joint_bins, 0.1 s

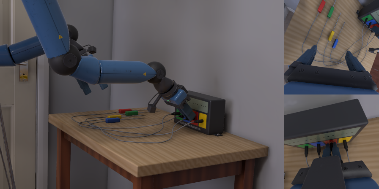R joints 2 17 72 1 -43 -2, 690 -238 58, 71 -1 -70, -2 -100 0, 11. L joints -25 -6 118 2 -84 -139, 449 34 125, 41 -22 -88, 20 -92 33, 94. Torso joints 794. Base. Camera -307 -1465 384, 53 83 -16, 84 -54 5

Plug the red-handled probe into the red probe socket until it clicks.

128 131 123 128 130 128 0 128 128 127 128 128 128 255 128 128 128 128
